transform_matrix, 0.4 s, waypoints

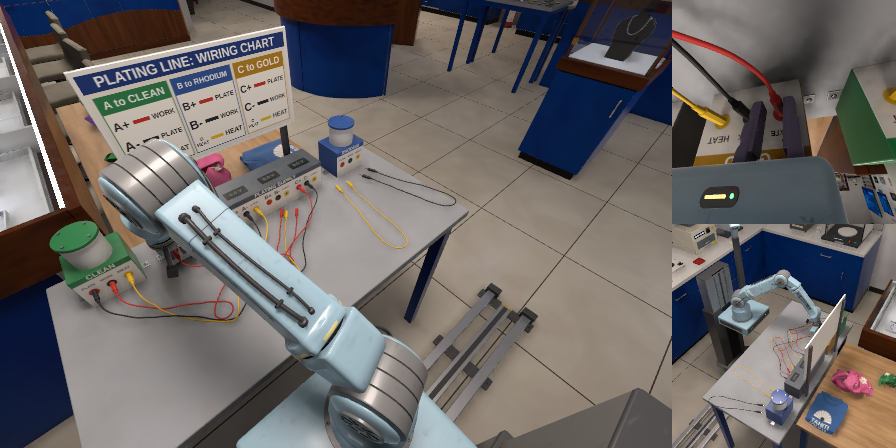R 674 139 60, 27 0 -96, 0 100 -1, 21. Base. Camera 1 133 713, 52 -45 -72, -65 -76 0
matrix: -0.963 -0.005 0.270 0.674 -0.006 1.000 -0.004 0.139 -0.270 -0.005 -0.963 0.060; gripper: 0.021
base: 0.000 0.000 0.000

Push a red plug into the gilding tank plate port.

matrix: -0.964 0.004 0.266 0.668 0.004 1.000 0.000 0.138 -0.266 0.001 -0.964 0.068; gripper: 0.019
